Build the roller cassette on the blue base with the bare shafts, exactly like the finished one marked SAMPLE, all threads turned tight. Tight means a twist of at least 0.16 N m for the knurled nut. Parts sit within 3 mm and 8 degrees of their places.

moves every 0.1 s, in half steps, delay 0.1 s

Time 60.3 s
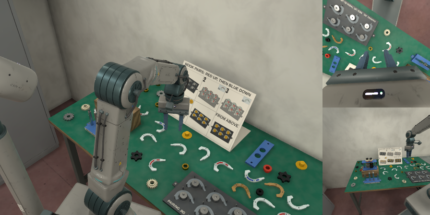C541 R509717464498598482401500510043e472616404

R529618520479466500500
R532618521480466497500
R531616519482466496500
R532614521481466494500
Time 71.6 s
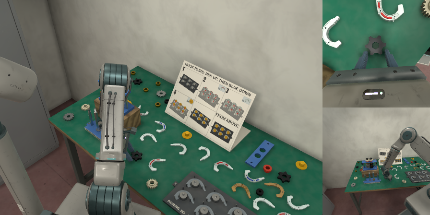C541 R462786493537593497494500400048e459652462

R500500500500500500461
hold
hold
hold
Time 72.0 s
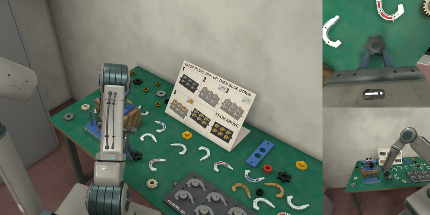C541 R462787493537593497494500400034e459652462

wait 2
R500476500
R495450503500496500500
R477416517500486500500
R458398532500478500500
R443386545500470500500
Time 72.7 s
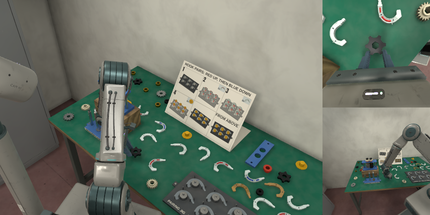C541 R459775495537593500500500400034e460644455

R437388548500466500500
R433392553500464500500
R428398556500462500500
R419406560500456500500
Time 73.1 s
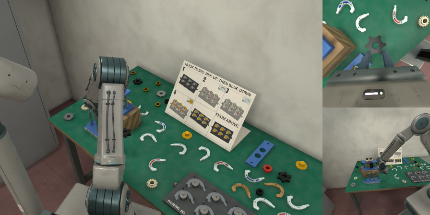C541 R447753505536593508523499403034e458636447

R411418567502452499500
R400440575502446499500
R396466580500444500500
R402496574500448500500
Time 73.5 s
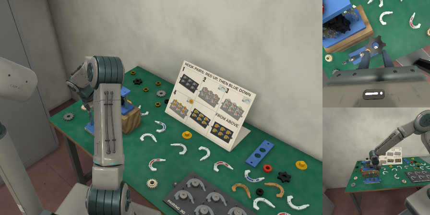C541 R428738519531593520555499416034e454638449

R417520561502456499500
R449534537503474501500
R478538514503488501500
R498526501
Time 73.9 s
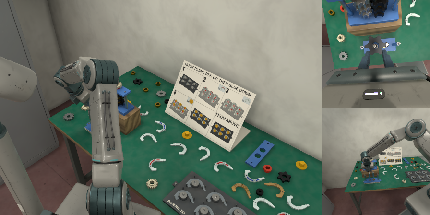C541 R414741529526593527574499432034e450644455

R502510499500500500500
hold
hold
hold
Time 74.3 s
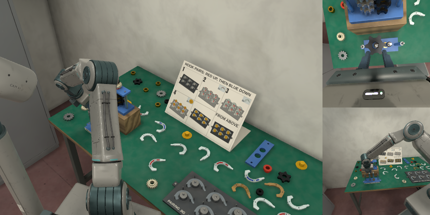C541 R414745530525593527574499433034e450646456

hold
R502516499
R503534501e500518516
R500542500500502500500
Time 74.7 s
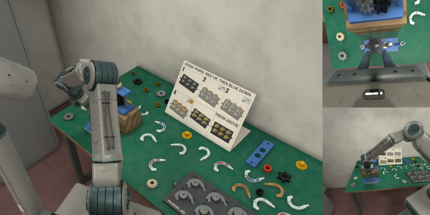C541 R414748530525593527574499433034e450647458

R500540500
R499550498
R502566499
R503584501
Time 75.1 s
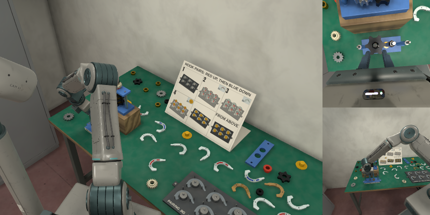C541 R414756530525593527574500432034e449650460

R502590499
R500588500
R502578499
R500558500
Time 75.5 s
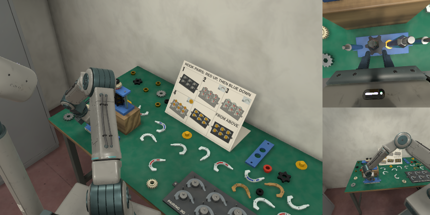C541 R414774530525593527574499432034e445659466

R500538500
R502518499
hold
hold
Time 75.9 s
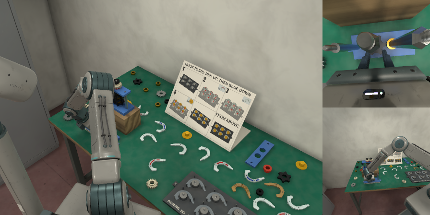C541 R414781530525593527574500432034e443665468

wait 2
R500500500499500498510
R500500500499500498507
R500500500500500500500
hold
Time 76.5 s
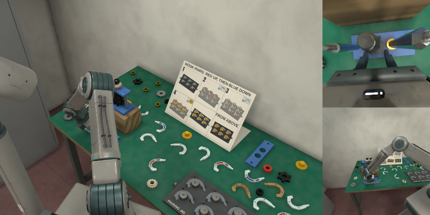C541 R414781530526593527574499433043e443665468

hold
hold
R500478500
R500450500
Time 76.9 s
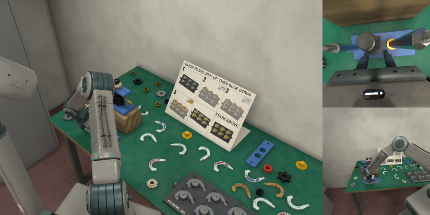C541 R415781530526593527574499433041e443665468

R500416500e522454477
R501396497e527444469
R500380500e527438462
R500374500
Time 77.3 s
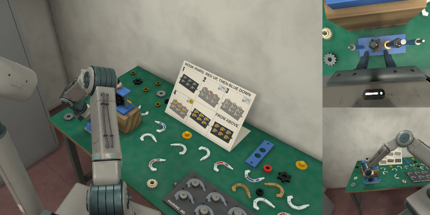C541 R414761530525593527574499433041e448653462

R499384498
R502400499
R502428499
R500450500
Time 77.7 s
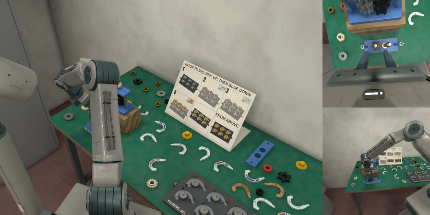C541 R414742530525593527574500433041e450646456

R500476500
hold
R500500500
hold
hold
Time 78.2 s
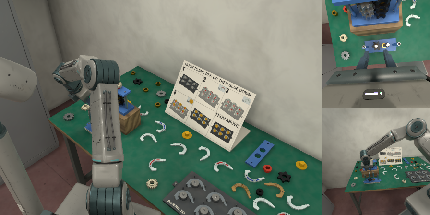C541 R414737530526593527574499432041e451643454

B500500504
B500500517
B500500536
R497500499 B500500555
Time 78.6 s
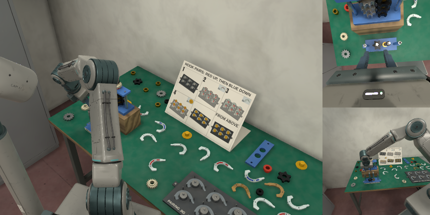C541 R411737529525593527575499434041e450643454

R495500498 B500500566
B500500571
B500500569
B500500562
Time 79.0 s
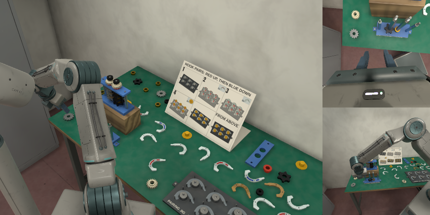C541 R383737519520593531586499449041e436643453

B500500549
B500500531
R503500501 B502500511
R505500502 B509500495
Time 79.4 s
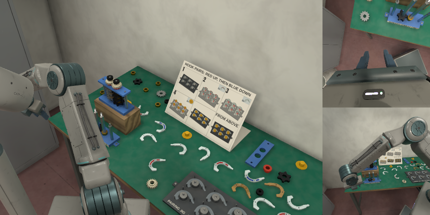C541 R365737509516593534592499460041e424643450

B522500484
R503500505 B537499476
R501502506 B549499468
R503502505 B559498463
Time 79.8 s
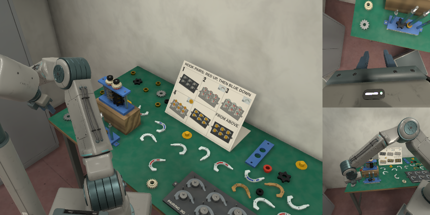C541 R374737527518593533589499455041e430643464

B565498460
B568497458
B567497459
B562498462
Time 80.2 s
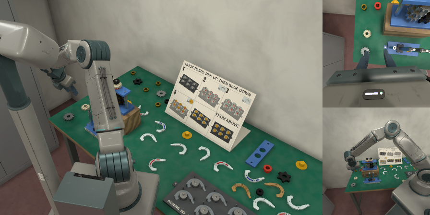C541 R393737557521593531584499446041e439643485

B554498469
B544499475
B531499482
R498498496 B516500492
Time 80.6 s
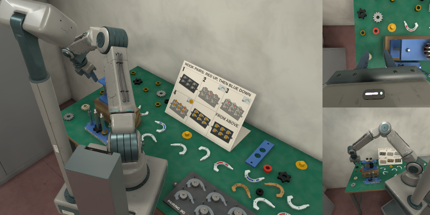C541 R411737582523593529579499439041e453643508

hold
hold
hold
hold
